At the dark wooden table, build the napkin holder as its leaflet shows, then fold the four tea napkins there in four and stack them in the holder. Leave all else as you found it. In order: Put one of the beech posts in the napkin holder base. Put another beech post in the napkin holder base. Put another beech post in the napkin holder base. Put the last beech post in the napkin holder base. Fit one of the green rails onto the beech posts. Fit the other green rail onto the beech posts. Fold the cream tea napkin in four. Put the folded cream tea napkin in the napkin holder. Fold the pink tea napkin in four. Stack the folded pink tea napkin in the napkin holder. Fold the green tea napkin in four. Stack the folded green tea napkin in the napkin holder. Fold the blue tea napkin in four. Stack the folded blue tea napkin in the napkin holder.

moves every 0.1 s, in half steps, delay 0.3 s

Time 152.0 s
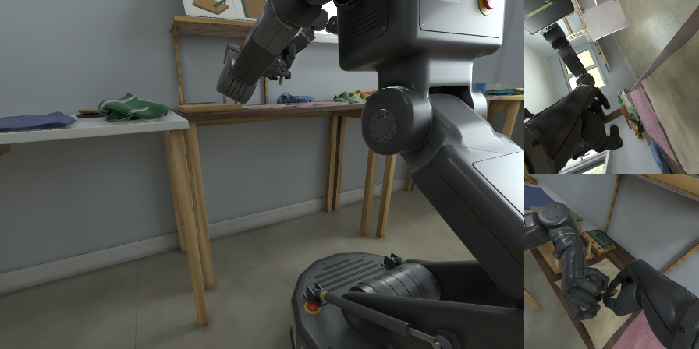C519 R526479527474594477421493561003t515533624i516557625m506545563r490543556l478542551e632459508 L526488526555534576419500559021t516478607i517428607m506456574r490459565l478460558e487493434

R521512528
R523512529
R523510529
R522510526 L502494496
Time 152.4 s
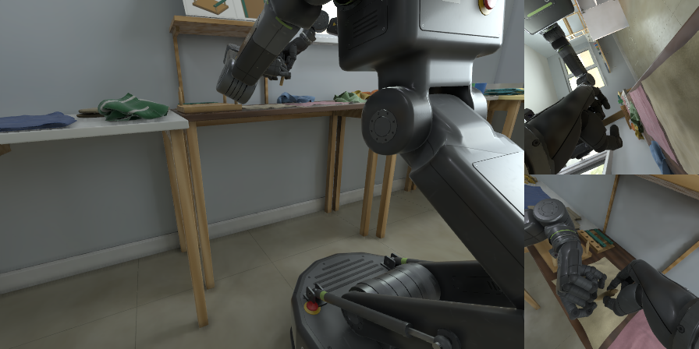C519 R528480529474594477421493561003t515533624i516557625m506545563r490543556l478542551e633459508 L526488526555534576419500559021t516478607i517428607m506456574r490460566l479461560e487493434

R515506515 L502478496
R506500506503500499500 L499458497
R501494498504500497500 L490430493
R500494496505500496500 L484416484500498500500
